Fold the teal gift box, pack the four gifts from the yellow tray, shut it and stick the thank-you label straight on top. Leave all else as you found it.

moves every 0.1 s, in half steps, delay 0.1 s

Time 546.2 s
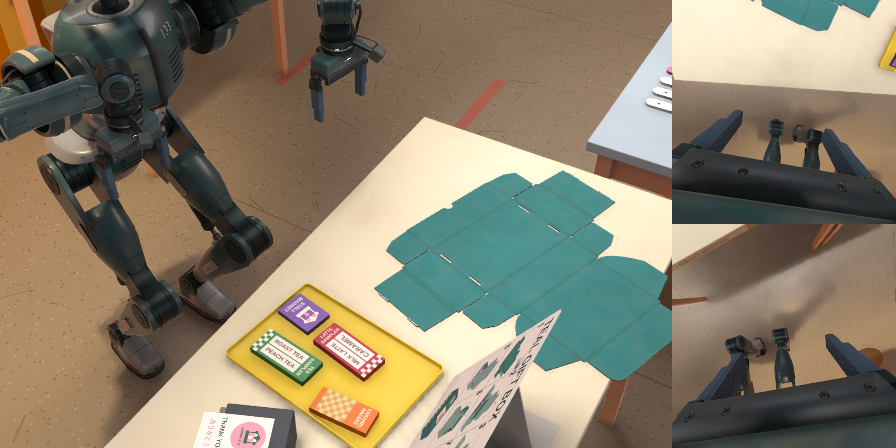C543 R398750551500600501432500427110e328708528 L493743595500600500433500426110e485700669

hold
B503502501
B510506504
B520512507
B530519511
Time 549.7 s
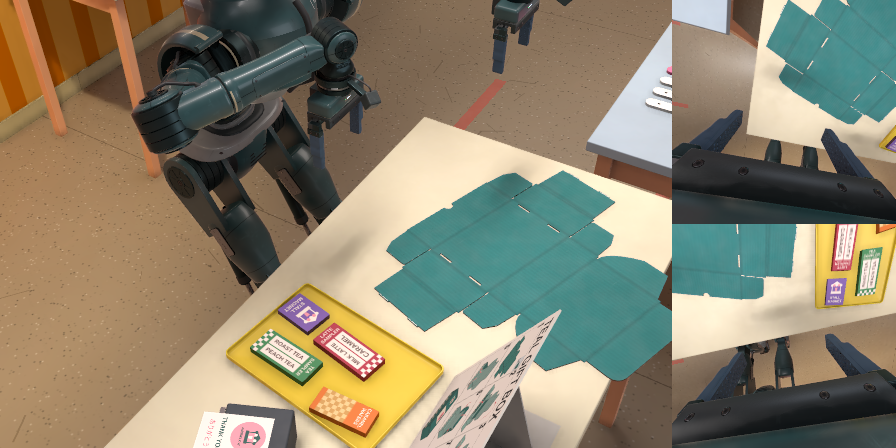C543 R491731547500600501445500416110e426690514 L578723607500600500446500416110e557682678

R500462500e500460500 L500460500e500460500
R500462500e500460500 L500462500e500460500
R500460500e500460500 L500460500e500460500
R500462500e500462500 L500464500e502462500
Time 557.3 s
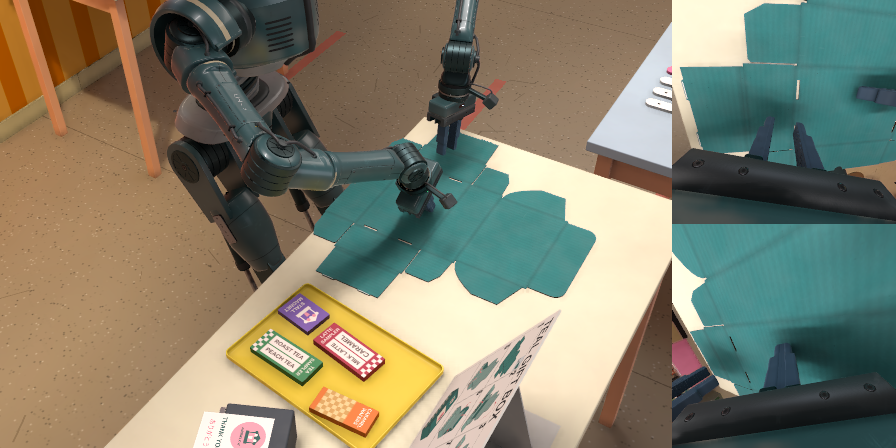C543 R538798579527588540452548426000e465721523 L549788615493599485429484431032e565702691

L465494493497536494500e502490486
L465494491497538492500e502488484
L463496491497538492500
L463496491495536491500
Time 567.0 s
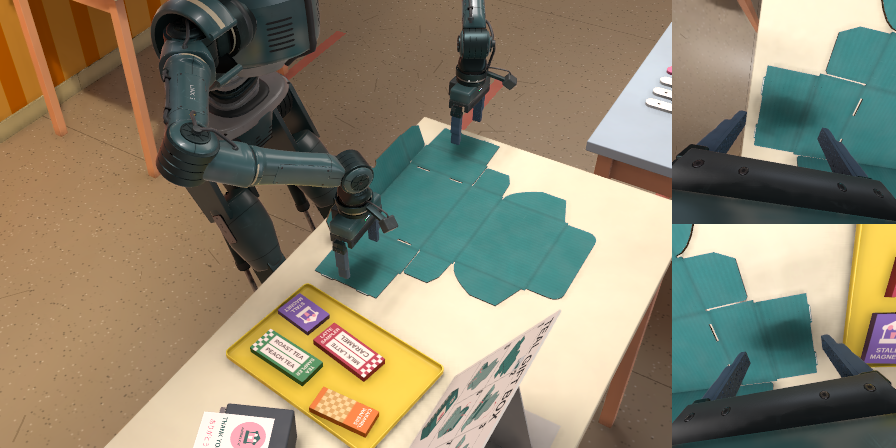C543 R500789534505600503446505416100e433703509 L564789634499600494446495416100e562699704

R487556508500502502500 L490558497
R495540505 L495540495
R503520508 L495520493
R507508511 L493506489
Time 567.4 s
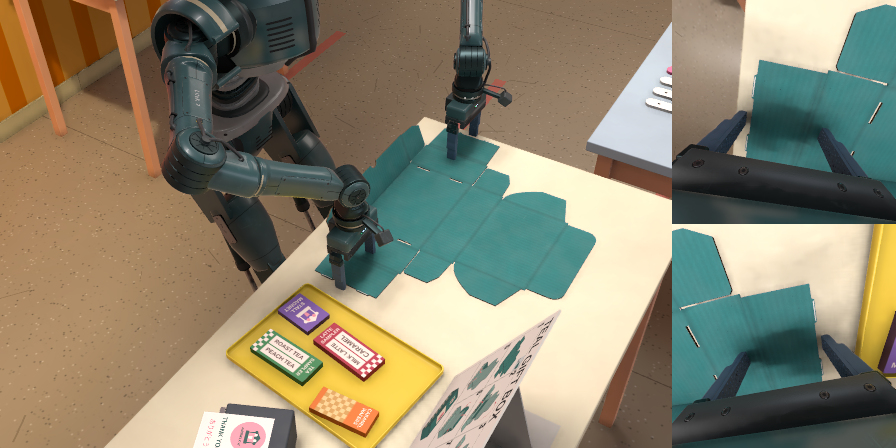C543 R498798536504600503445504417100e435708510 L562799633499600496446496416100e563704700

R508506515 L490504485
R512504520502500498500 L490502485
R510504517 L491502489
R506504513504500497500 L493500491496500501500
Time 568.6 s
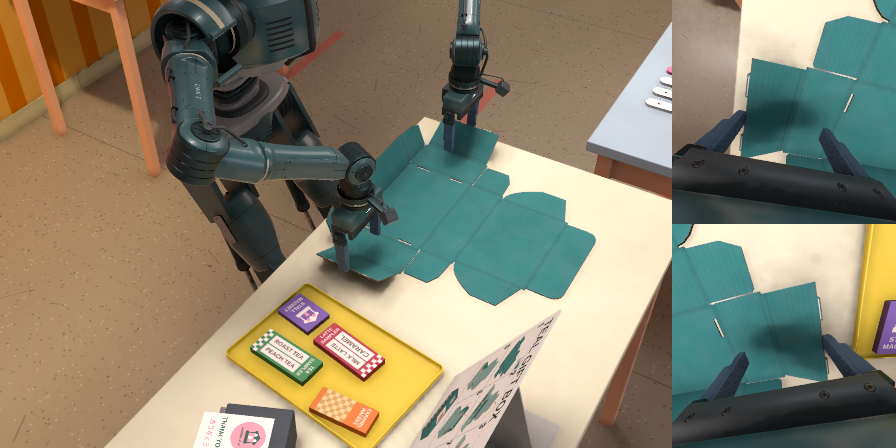C543 R501788540503600501444502417104e437703510 L559789629500600497446497416104e564700698

R506498513511498493500 L491498489489502507500
R493516479513498492490 L516514516487502508490
R512504457512502487460 L543504508485498504460e491502539
R543478447506506485460 L565480482484494498460e496490514
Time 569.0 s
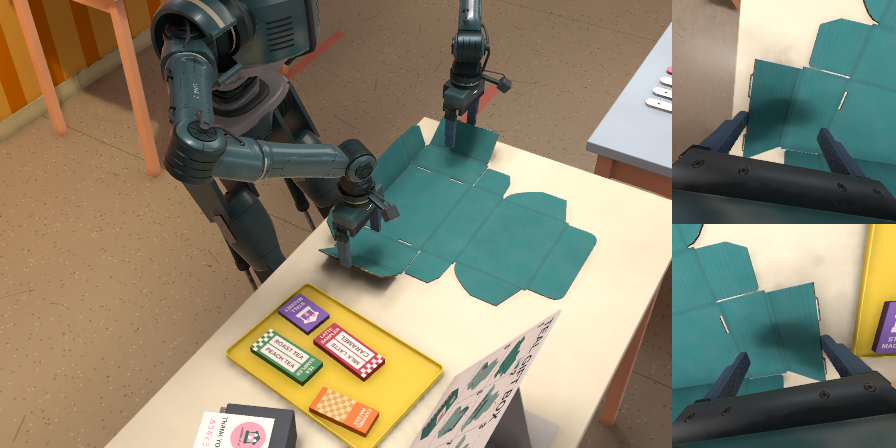C543 R501787539505600504444506417094e436703510 L561788630498600494446494416092e563699700

R572462443502508484460 L578462456484492496460
R586460447500510486460 L582458442487492494460
R595472454500510488460 L579472432491492495461
R600486458497508490468 L578486423493492495500
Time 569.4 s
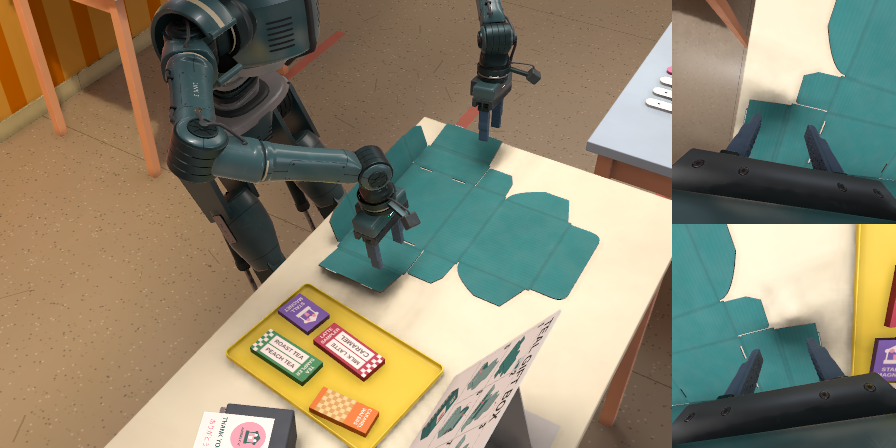C543 R516780528515599505440513421057e437702510 L577781620502599484450487414056e564698699

R603506467499506496500e582508523 L573506421496492498500e509512418
R602520473498506500500e595514532 L567520418498494498500e506518404
R604528475 L563530415500496498500
R600530477498504500500 L561530417500496500500
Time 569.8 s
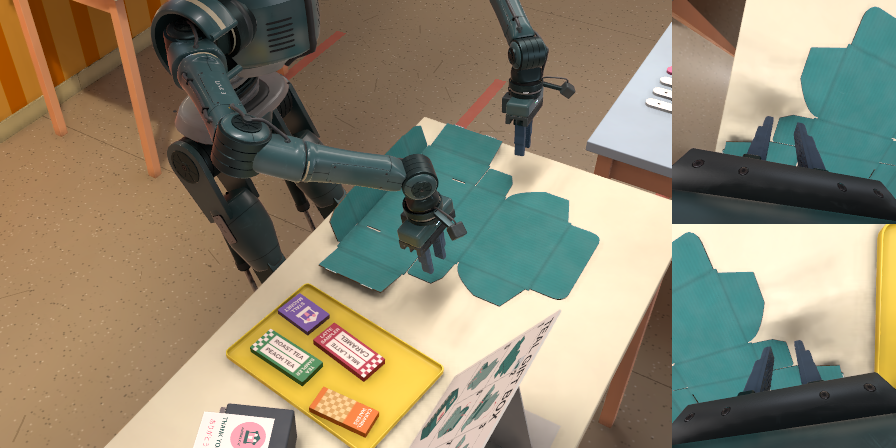C543 R537782521518598503437514423030e454704514 L592782604504598482454486412030e565700682

R587528479498504500500 L554528426500496500500
R573522483498504500500 L544522441500496498500
R542512489 L525514465
R514504498
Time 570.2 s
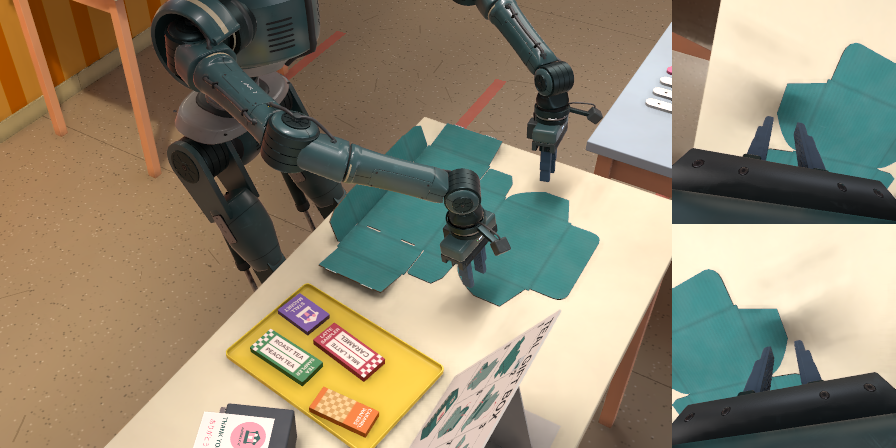C543 R554787517518598503435514425030e472711526 L602787589505598483457486411030e562709662

R500500498
hold
hold
hold
hold
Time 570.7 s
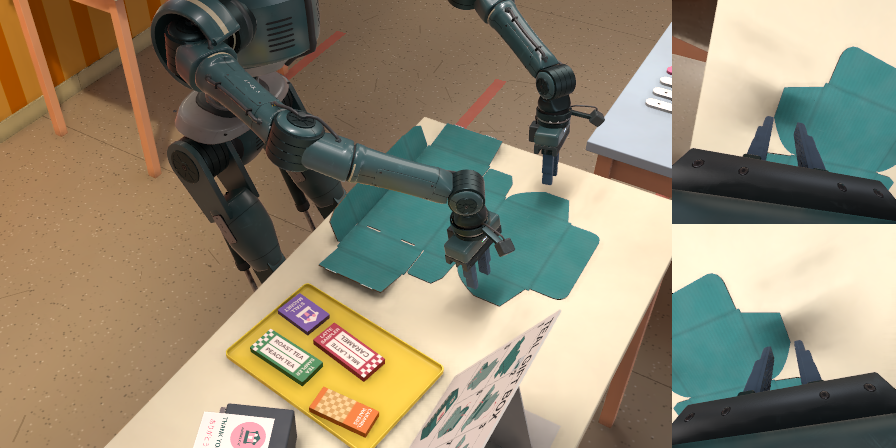C543 R555787516518598502435513425030e475712528 L602788589506598483457487411030e561710659

hold
R498500500
hold
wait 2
R508530503 L506530499
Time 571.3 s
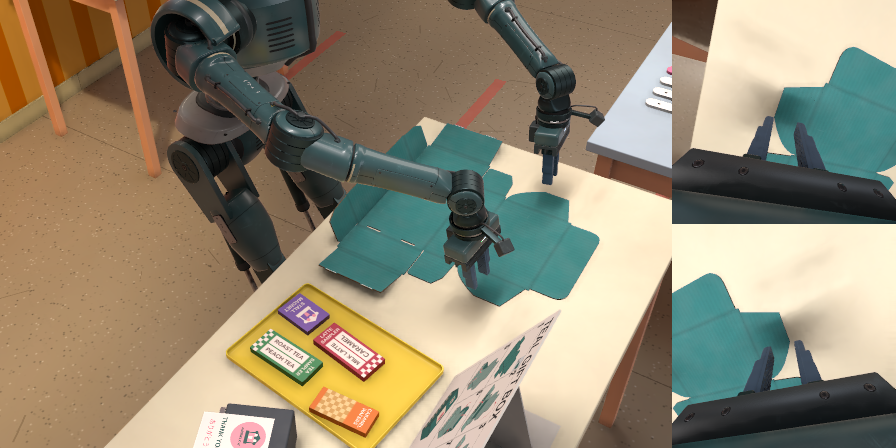C543 R555787516518598502435513425030e474712527 L602788589506598483457487411030e561710659

R514558504 L511558495
R514564504 L507564493
R508544501 L503544494
R505522507 L497520494
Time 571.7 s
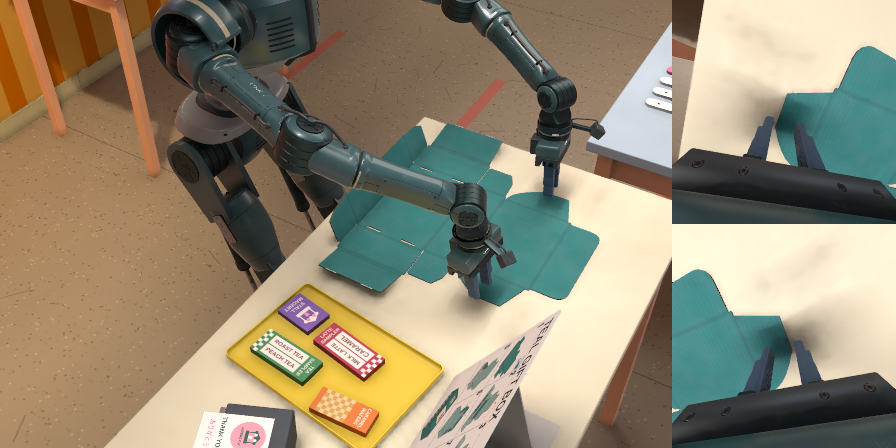C543 R557796517518598502435513425030e478718532 L604797588505598483457487411030e558717655

R507508511 L493506489500500500500
R510506515 L492506485
R512506520 L488506482
R510506515
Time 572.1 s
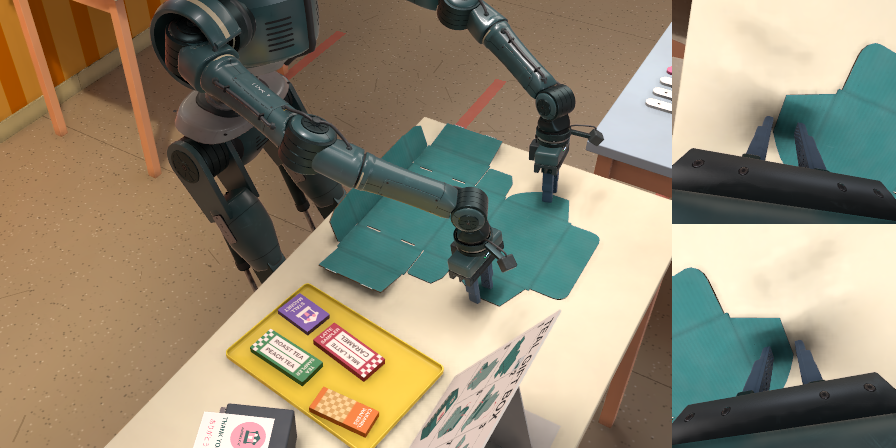C543 R557798517517598501435512425031e480719534 L603798587506598483457488411031e557719652

R507504511 L491504491
R507498511 L491498489
R507488511506498497500 L491488489496500503500
R508474515509498495500 L490472487493500505500e509480509
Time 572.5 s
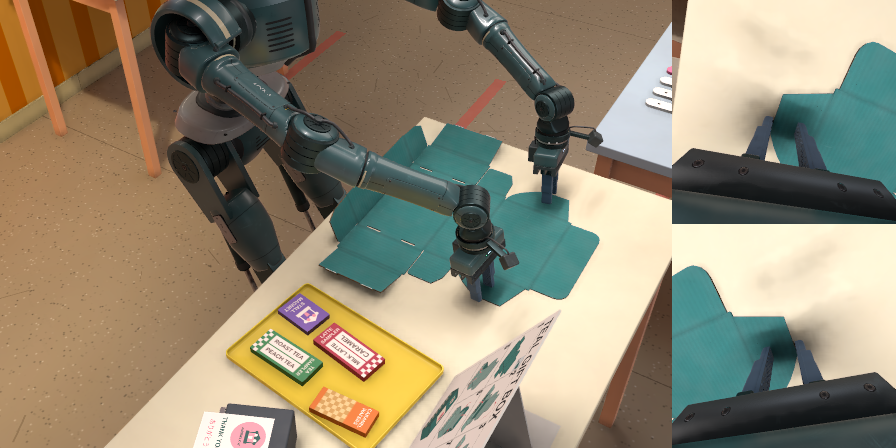C543 R558798518517599500435511425032e480719535 L603799587506599484457488411032e557719652

R510462519509498493500 L486460484489502507500e515474512
R513458526509498489500 L483456478485502506500
R517460526512498483507 L481462475481502506507
R499474496511500479500 L503474504478500501500
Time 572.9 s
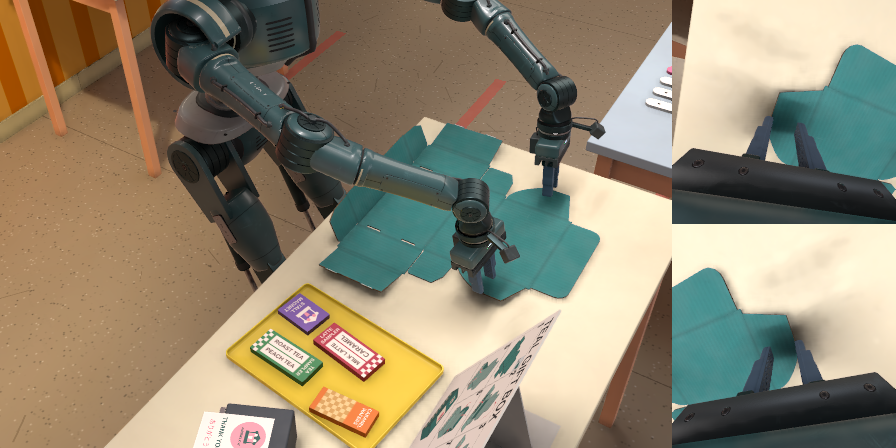C543 R559792521521598506437518425030e478716531 L601792584503598478456482412030e559714655

R485488476513504475500 L515488524472496500500
R480504469519510478500 L520502531473490509500
R483512474522512485500 L517512524478488515500
R490510483517510492500 L512512514486492512500
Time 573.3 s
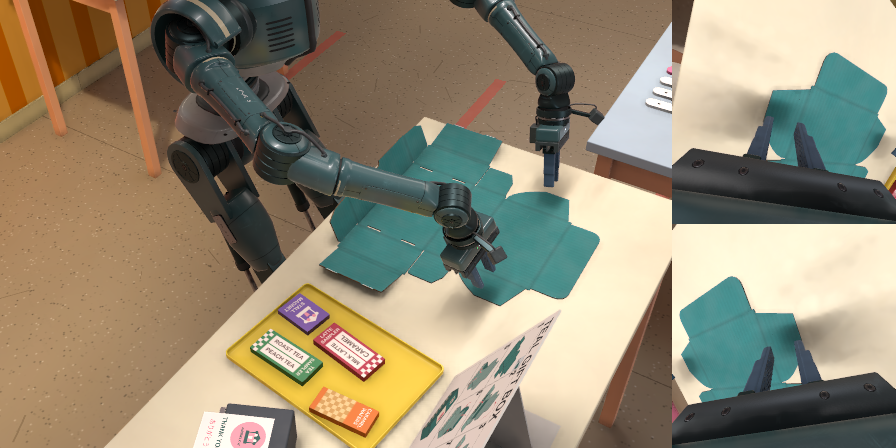C543 R558789518536592514438534429030e468717523 L603789587502592462460466415030e563714668

R497504494 L505504507
hold
hold
L500502500
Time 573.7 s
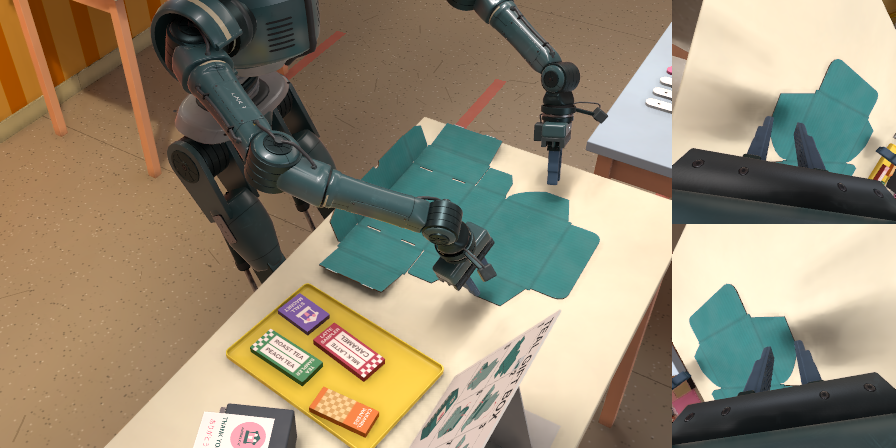C543 R556790516540590519437542435030e465719522 L605790589499590456465458416030e563717670

hold
R502506502495498507500 L498508500508500497500
R501518504486494516500 L498518500521504495500
R503526504479492523500 L498526498530506490500
R504528502474490527500 L498530500534508488500
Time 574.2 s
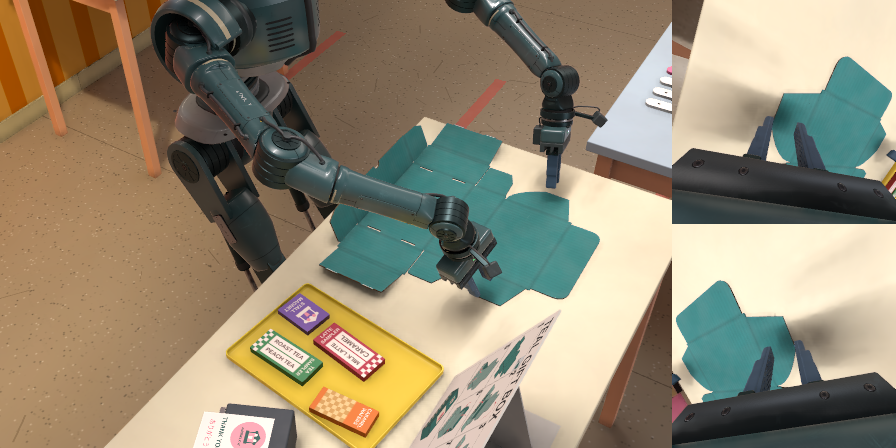C543 R556792516532594514436533431030e468719524 L604793589500594465462467413030e562717667

R504526502479492523500 L498528500530506490500
R503528504486496514500 L498526498521504495500
R503524506491498507500 L497522494510502497500
R507510509 L493512489
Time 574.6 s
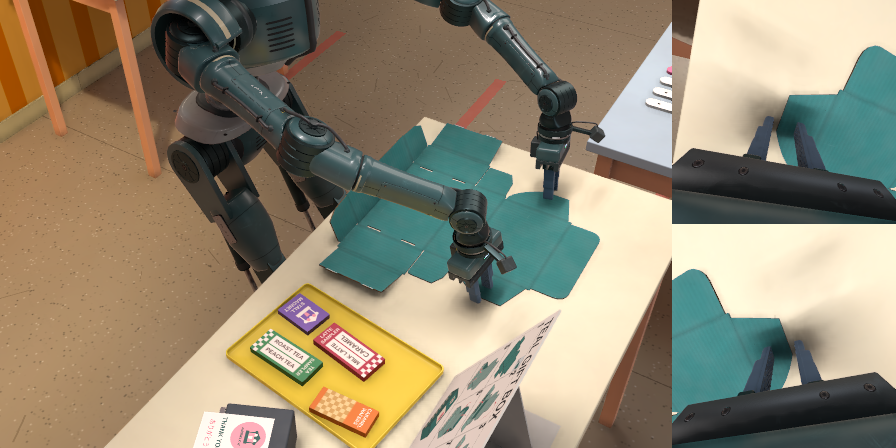C543 R557798517519598503436514425030e478719533 L604798589505598482458486411030e558718655

R510508513 L492506487
R512506518 L490506483500500500500
R512506518 L490506485
R508506513
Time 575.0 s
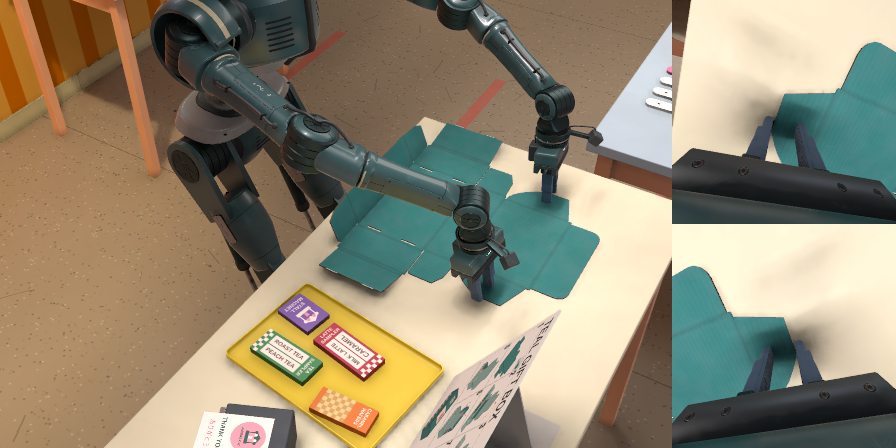C543 R558798518517598500436512424031e480719535 L603799587506599484457489410032e557718652

hold
hold
R508506513 L491504489
R510506515502500498500 L490504487498500502500
hold
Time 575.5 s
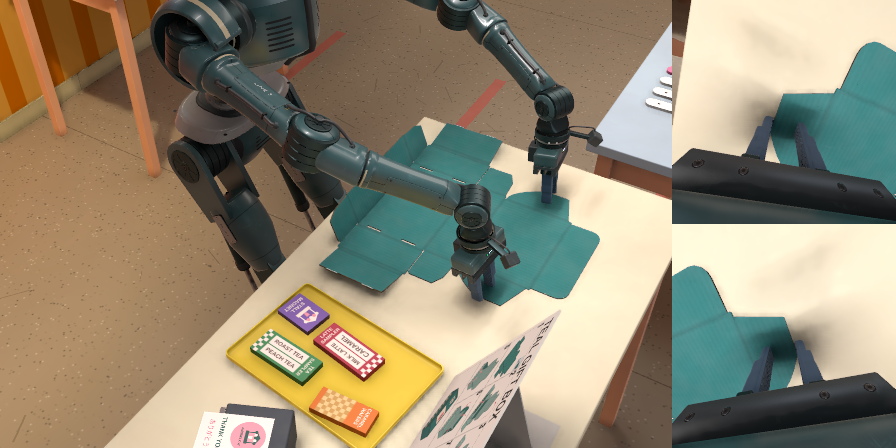C543 R558798518517599500435511424032e481719535 L603799587507599485458489410032e557718651

R508504515504498499500
R508500515 L490500487
R508494515507498495500 L490494487494502503500
R510486515 L490486487491502505500
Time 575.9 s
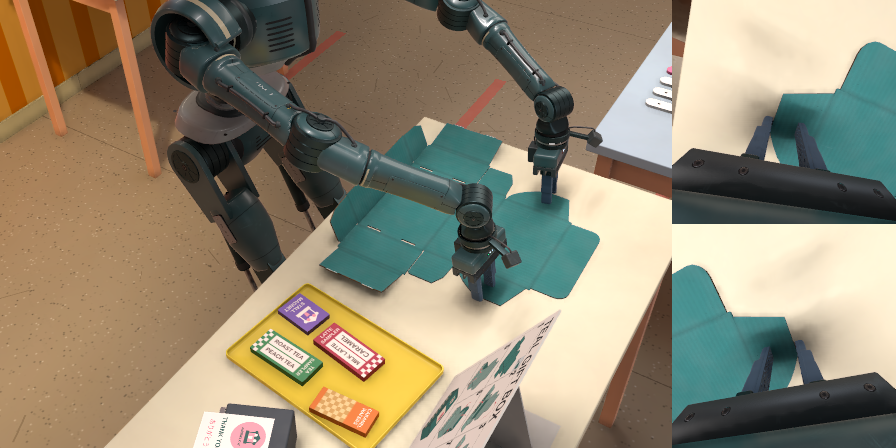C543 R558798518516599499436510424033e481719536 L603799587507599486458490410033e557718651

R510478517509500493500 L490478485
R512476520 L488476482491500505500e508482503
R511478522511498495500 L486476480491502507500
R513484522509498495500 L486484482
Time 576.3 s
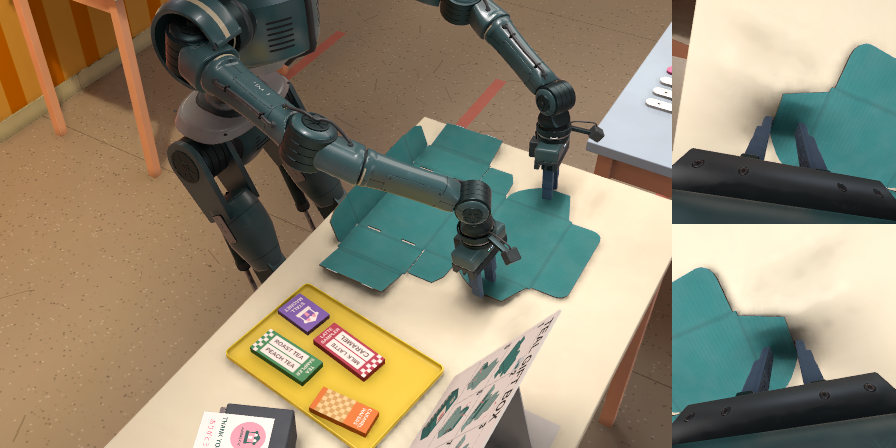C543 R559794519518598501436513424033e480718534 L603795586506598483457487411033e558716653

hold
hold
hold
hold
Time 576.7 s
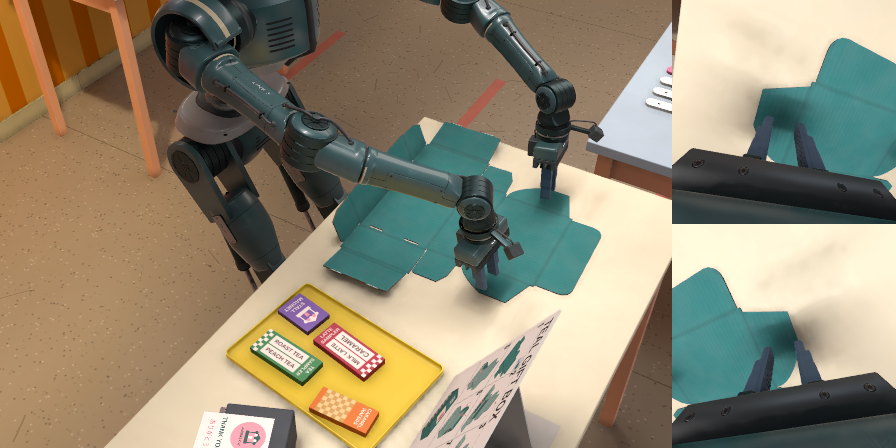C543 R560793521519598505437516424030e480717534 L601794584503598481457484411030e558715653

hold
R501502504498496500540 L498502500500502498540
R505506509496494501540 L498506500502504496540
R509508511494492503540 L498506500505504495540
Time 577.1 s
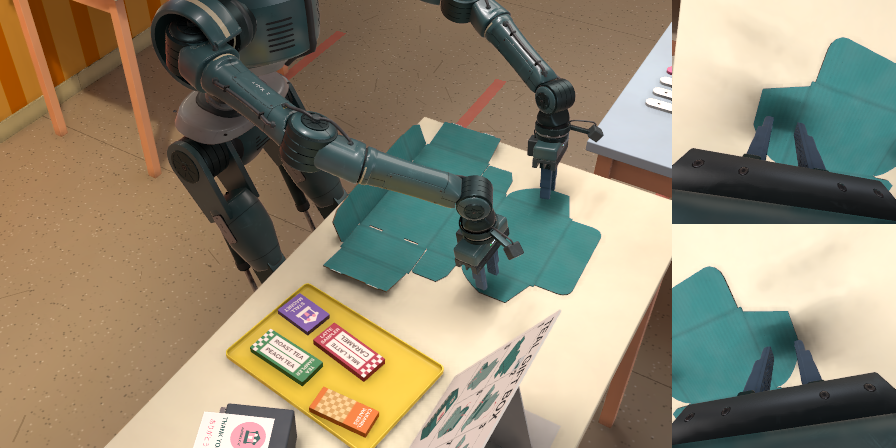C543 R560793522519598504438516423035e480717534 L601794584504598481456484412035e558715653

R509508511494492503540 L496508499507506495540
R509506509492490503540 L496508498507506495540
R509506511492490503540 L496508498505506495540
R509508511494492503534 L496508498505506495533
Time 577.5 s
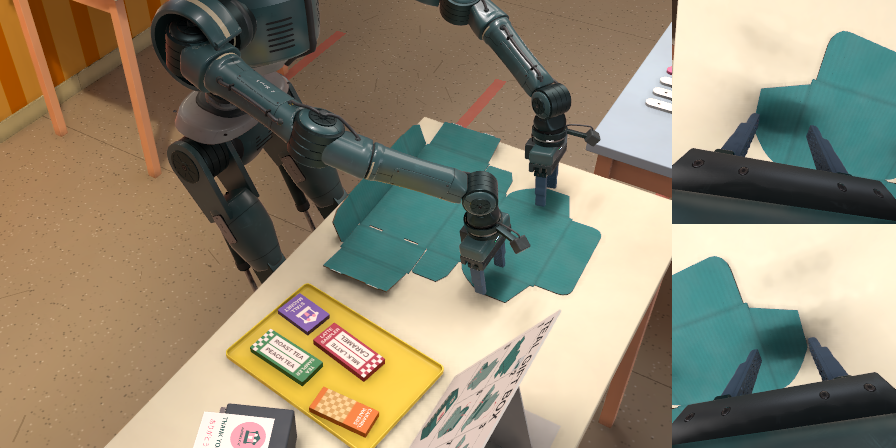C543 R562795524517599500443510419071e483718537 L600795584507599485452490413071e557715651

R507508511494492503500 L496506499505506495500
R507506509494492501500 L496506499506504497500
R507506507494494501500 L498506500504504497500
R503512504 L498512498
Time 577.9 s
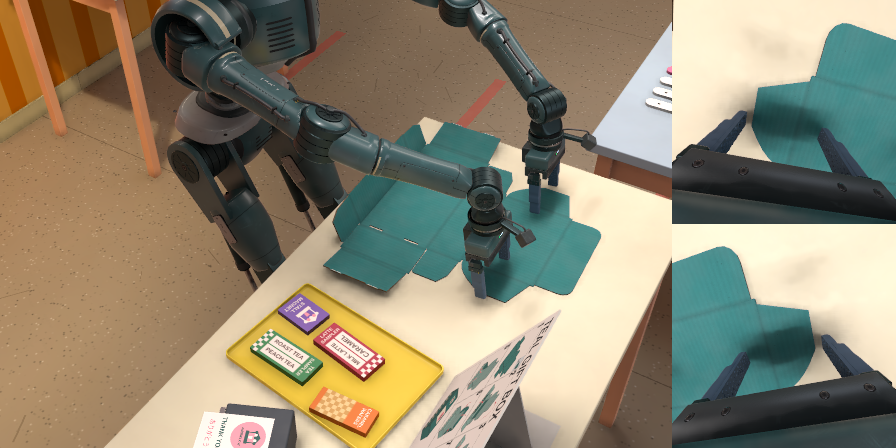C543 R564796526515599497447506415100e485718541 L600797584509599488449495414100e557715650

R501516504 L498516498
R503512504 L497512494
R505504509 L495506491
R509504511 L493504489500500500500
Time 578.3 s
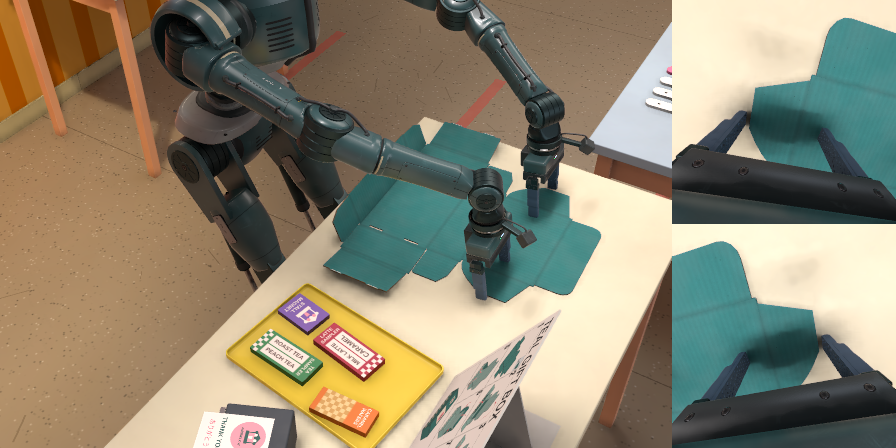C543 R564798527515599495447504415101e487720543 L599799583511599489448496415100e556717648

R506504513502498500500 L490504487
R494504513504500502500 L483504492501502506500
R480504514507502507500 L476504497503504510500
R472504513509502509500 L468504496504504513500
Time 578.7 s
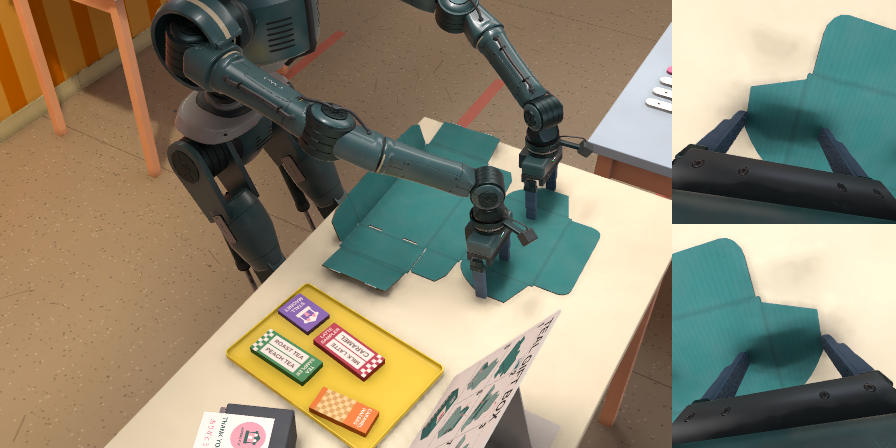C543 R564798528513599495447503415101e487720544 L598799582509599491448497415101e555717647

R470504512511502509500 L468504496504504513500
R470504512511504509500 L468504496504504513500
R472504515509504509500 L468504496504502513500
R482504514507502507500 L475504493
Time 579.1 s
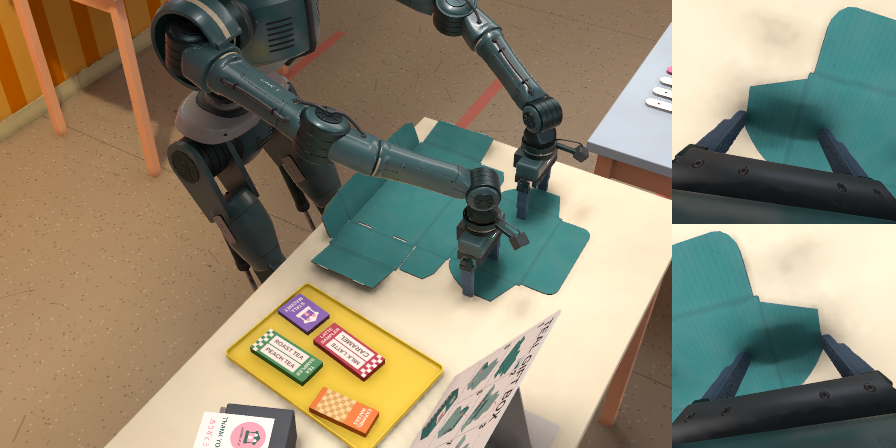C543 R558798529506600500445503416101e485719540 L593799583502600495446497416101e554718645

R494504513 L481504490
R502504512
R504502513 L489502491498502504500
R504492513 L489490491
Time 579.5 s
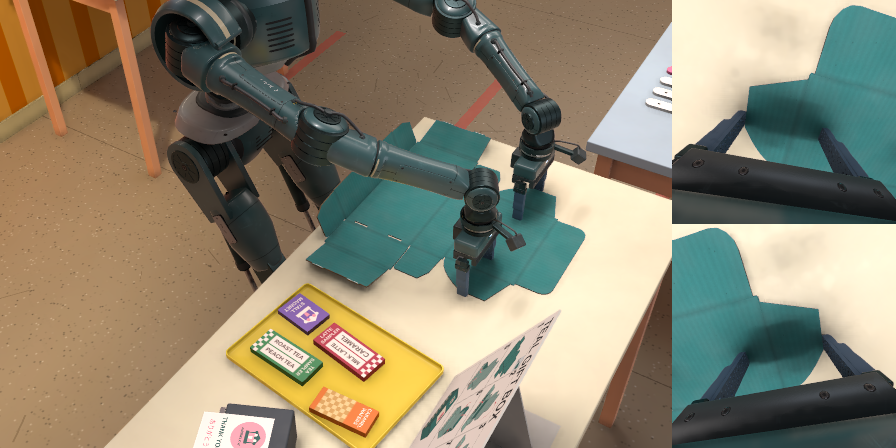C543 R556799530503600501445503417102e484719540 L591799583501600497446497416102e553718644

R506478515506500497500 L487478488496500503500
R510462519 L486462482493500505500
R517454528507500495500 L481454475
R523460539509498495500 L475460462491502505500
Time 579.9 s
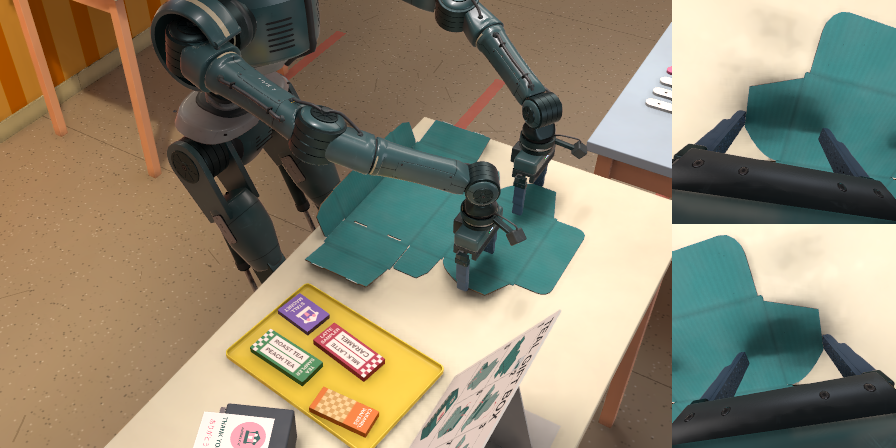C543 R556794530504600502444504417103e484717538 L591794582499600496446496416102e554716646

R528470548509498495506 L467472455491502505500e496484487
R525488542509498495500 L471488462491502507507e494488485
R518504533 Le497498494
hold
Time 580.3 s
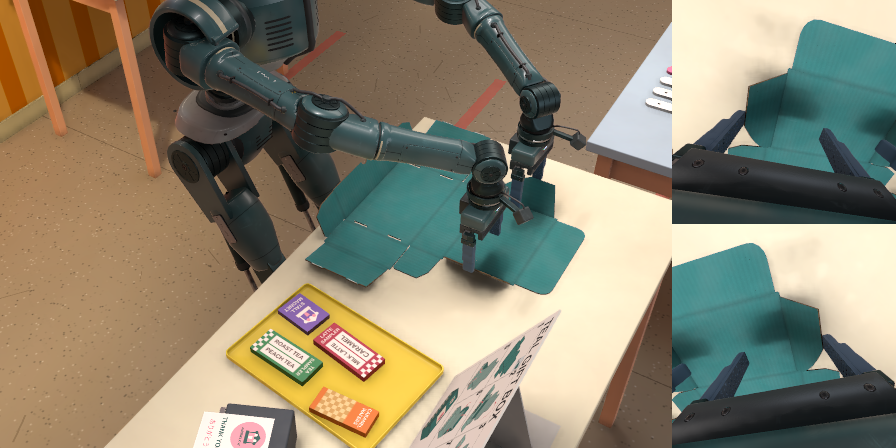C543 R559786534504600501444503417103e485712539 L588787578500600495446496416104e554711643

hold
hold
hold
R511504522518498488500 L486504482485502510500
R512492520523498481500 L486492482476500513500
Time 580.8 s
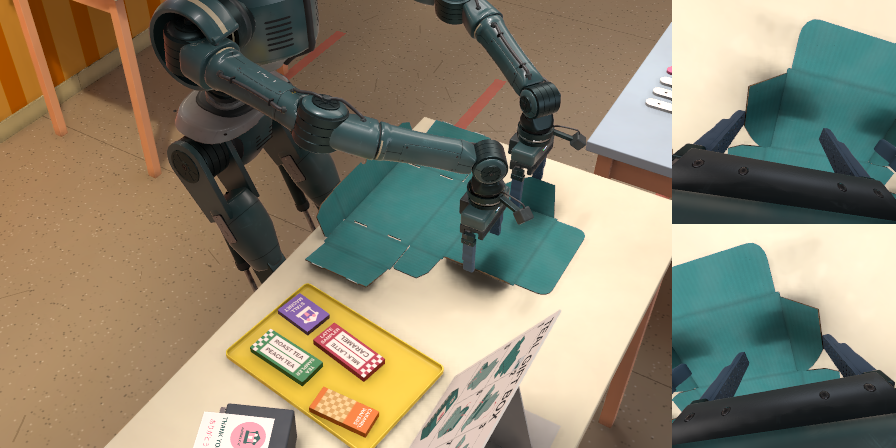C543 R559786534504600502444503417103e485712539 L588787578500600495446496416104e554710643

R512490520529504476500e461498457 L488490482466496516500
R514494516532508472490 L492494483461492517490
R510502513530510472500 L494502485461490517500
R509512511530510472481 L494510487462490515480
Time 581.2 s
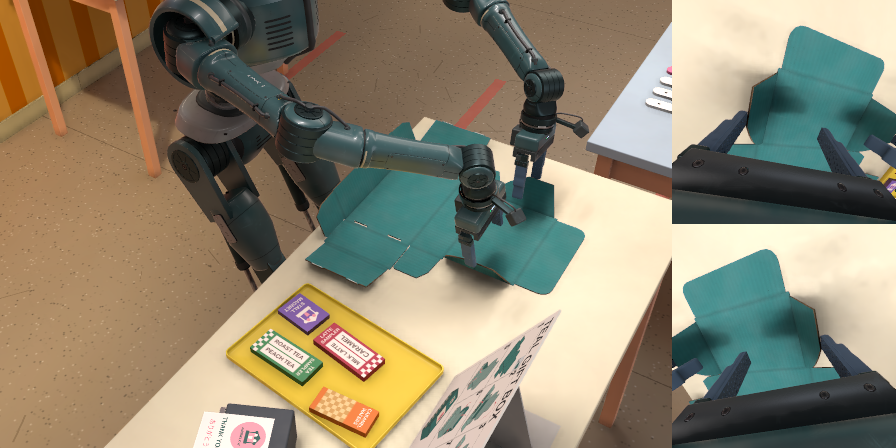C543 R560782535519597516444524421094e479711531 L588782577493597476450475417095e559709653

R507520507527516475500 L497518492468484514500
R507524505523520481481 L501524494474480513480
R506530503516522486500 L502530496483478510500
R503534504511520489482 L501534496487480506483
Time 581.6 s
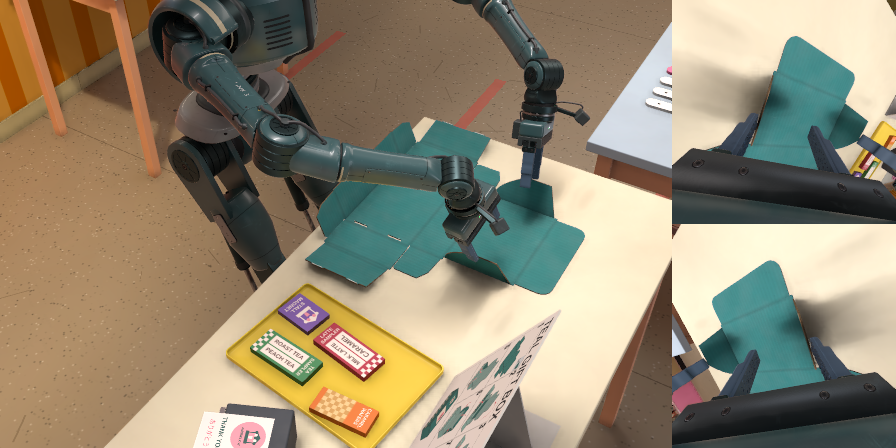C543 R560780533535591523439541432067e470713524 L589780577492590458462458417066e562711664

R503536508509514493500 L495534495490486503500
R502536514507508495484 L491536495492492503485
R504540519 L487538492
R506540519504500499489 L487540490499500504489
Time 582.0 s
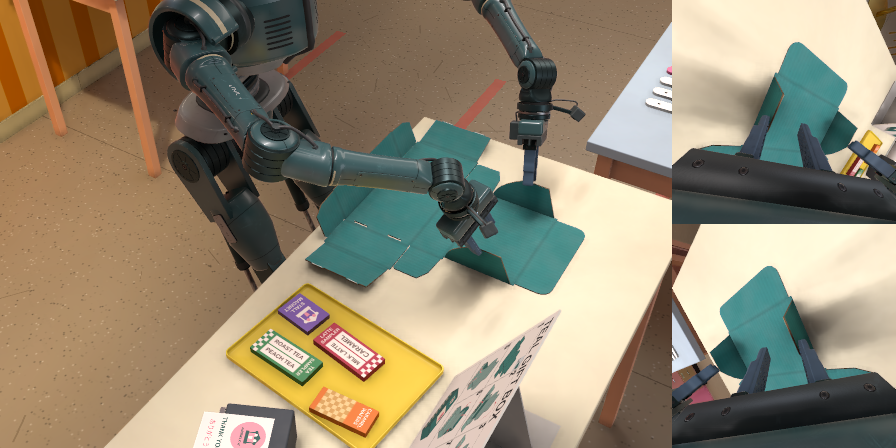C543 R560780534542588522435546439039e466713521 L589780577496588452469454417040e563711669

R504546519 L485544488
R504546515 L487544488502500502500
R515520524 L483520476
R518522533 L478524471
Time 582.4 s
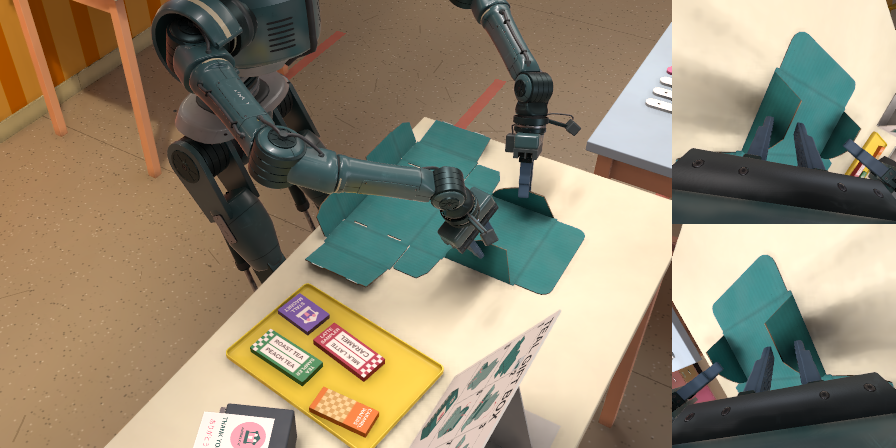C543 R561787537541588523435546439030e467716523 L586787574495588453470454417030e563714667

R520532531 L482532471
R515536522 L487536478
R510532513 L492532487
R507528511 L493528491
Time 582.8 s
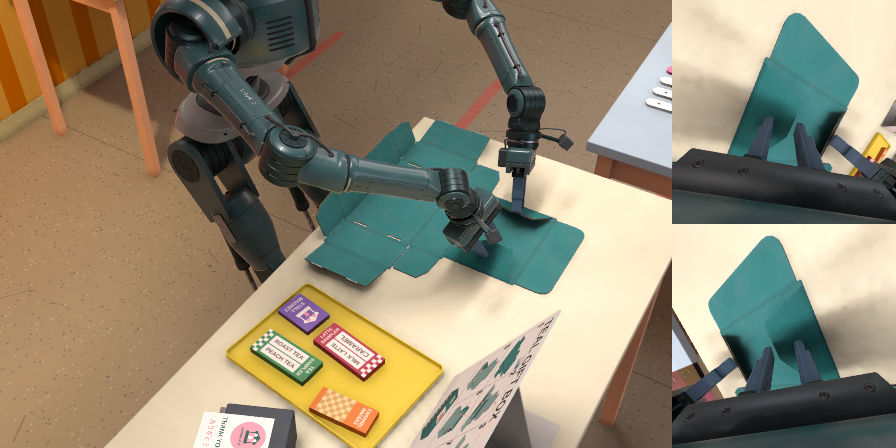C543 R565792543542588523435546439030e471719527 L582793569495588453470454417029e561718662

R503518506 L497518496
hold
hold
hold
R504508502 L501506496
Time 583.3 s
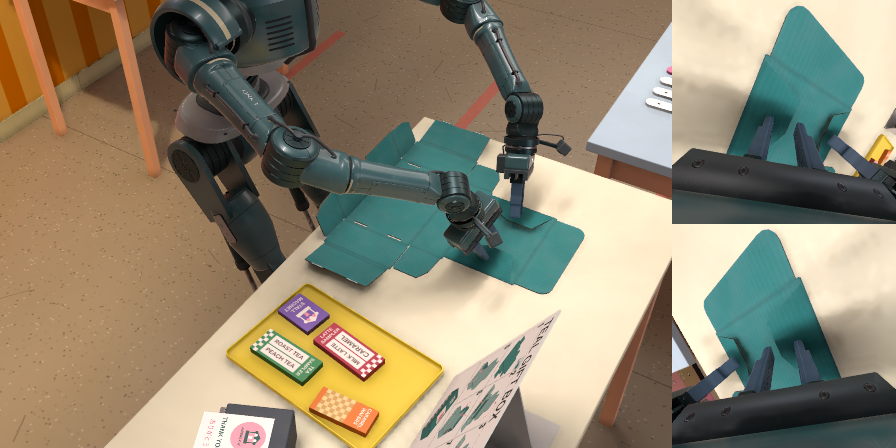C543 R565794543542588523435546439029e472721528 L582795569496588453470454417030e560720660

R506508501 L503506494
R510508499 L507506493
R510508497 L507508493
R510508497 L507506493
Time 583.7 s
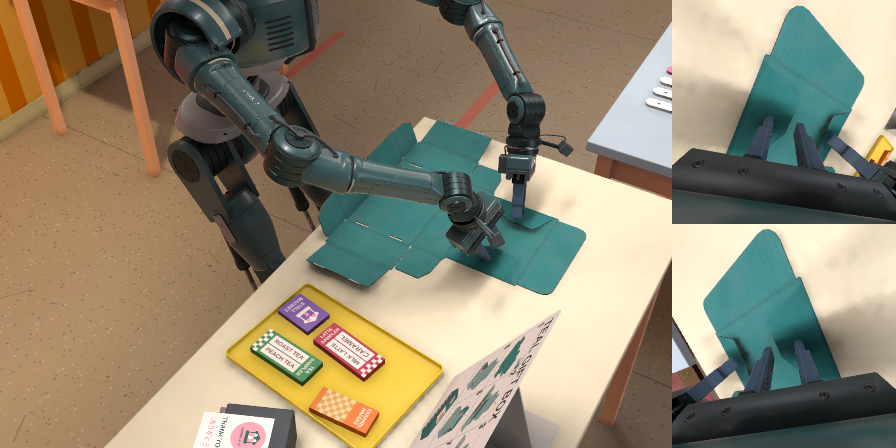C543 R566794543542588523435546439030e473721529 L583795568495588453470454417030e559720659

R508508499 L505506493
R508508499 L505506493
R508508499 L507506493
R510508497 L507506491
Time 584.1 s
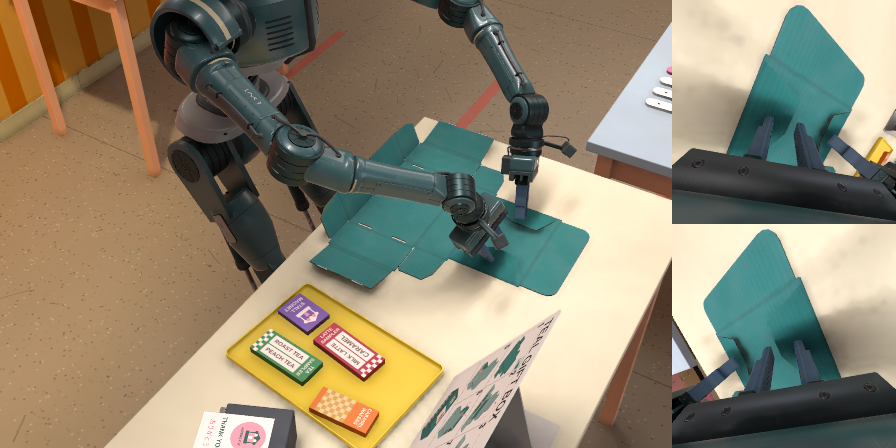C543 R568794542542588523435546439030e474722530 L585795567495588453470454417030e559721658

R510508499 L507506493
R508506499 L505506493
R508506499 L505506493
L505506495
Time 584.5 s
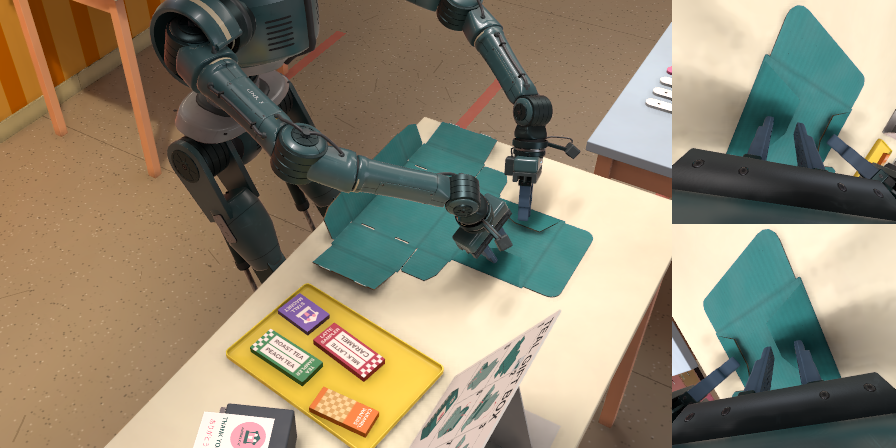C543 R569794541541588523435546439030e476722532 L586795566495588453470454417030e558721656

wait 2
R502508502
hold
R502504500 L500502498
R495484491 L507484507e510482513
R487462478 L516462520
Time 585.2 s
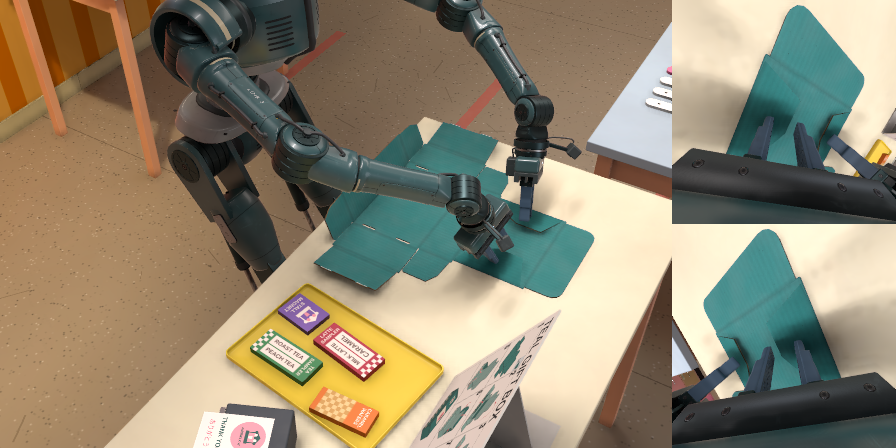C543 R569794541541588523435546439029e476722532 L586795566495588453470454417030e557721655

R478454465 L524452533
R475456462 L523460537500500498500
R467452474494496501500 L516482530509506493500
R461440491488490502470e466448465 L508498519518510486500
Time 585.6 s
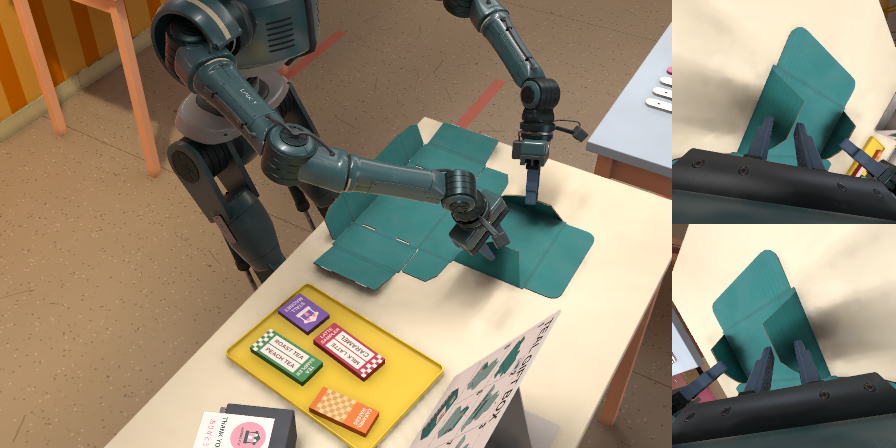C543 R565787535542588523435547439030e471718526 L590787572496588453470454417030e561716662

R450448526485484504500e464444467 L498504512522512483500
R444466557485480504500 L500504512523512481506
R439484581485480504500 L500510512524514483500e492478471
R442490587488480502500 L503510508526512483500e487482458
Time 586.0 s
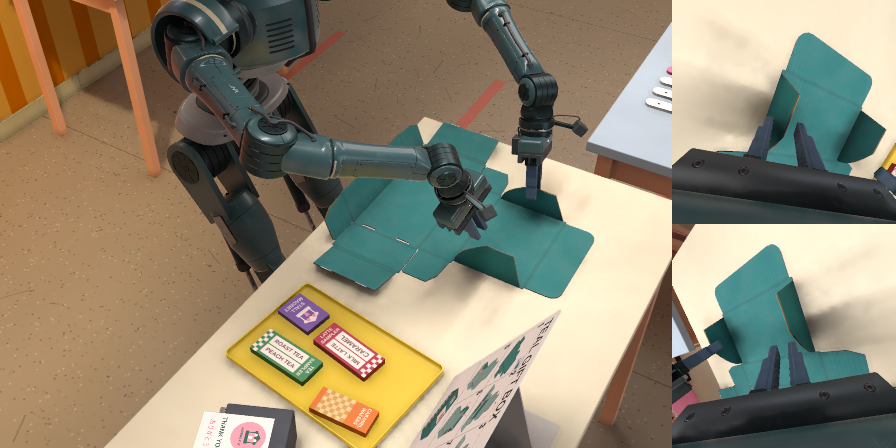C543 R556777539538591518441539429008e464708519 L591787575503594466459470414034e561712660

R440502589490482501500 L503516506526510483500e483490458
R440514587490484499500 L505522505526508485500
R443526583490490497500 L510520503528508485500
R446542578491494493500 L506520503526508487500
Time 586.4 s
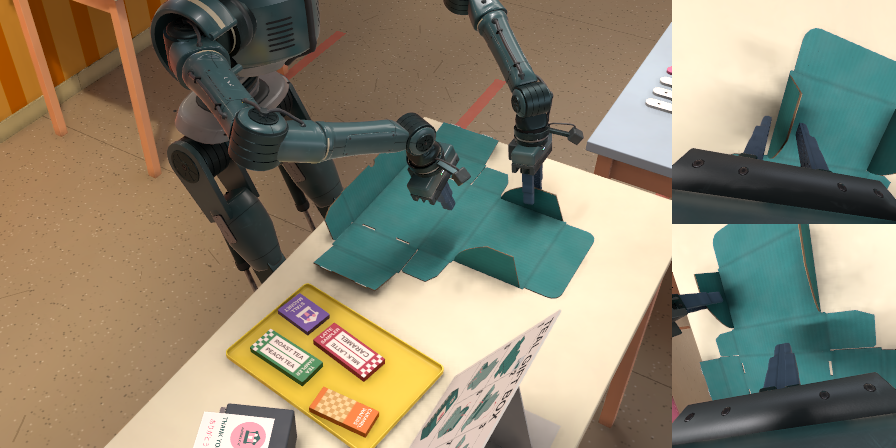C543 R544776557536592515451532419000e461703517 L592790577512598483449491414036e558710651

R446552574493496491500 L504512501515506492500
R449554570493498489500
R456550561495500491500
R464542548497500492500 L500502500
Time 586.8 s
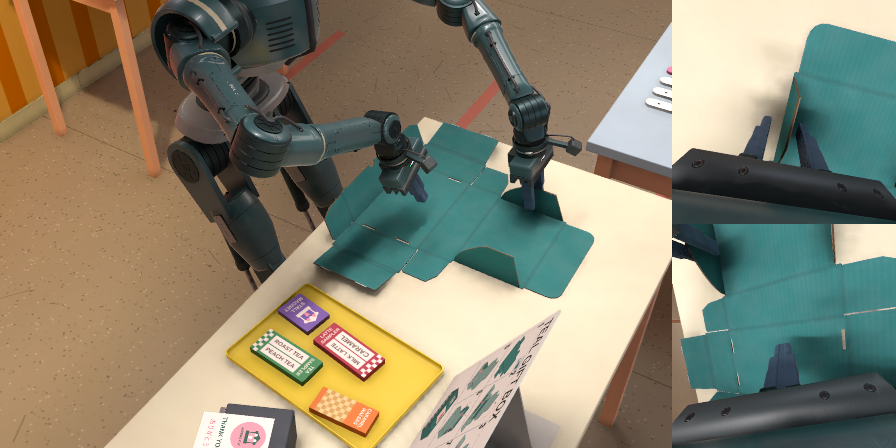C543 R532786573541591510455529415000e461708518 L593793577517598495446505416036e554711644

R478524527
R493508511498500498500
hold
hold
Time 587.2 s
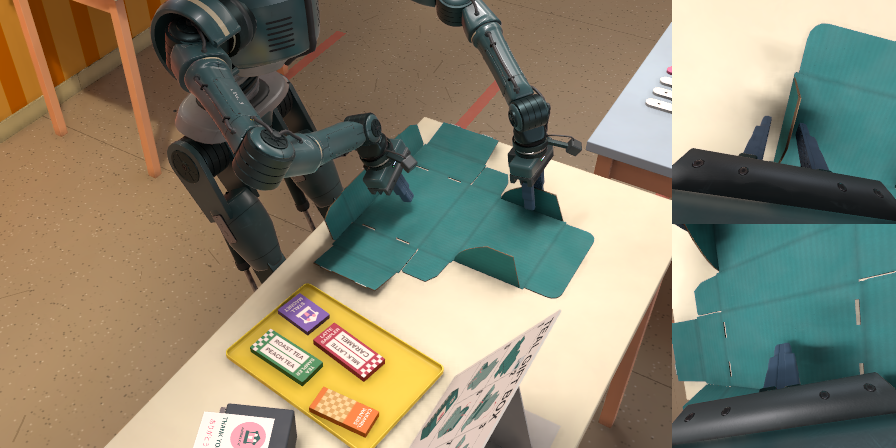C543 R527792579544589508456529415000e462715520 L593793577517598494446505416036e554712644

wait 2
R500500498
R502502498
hold
R500500500
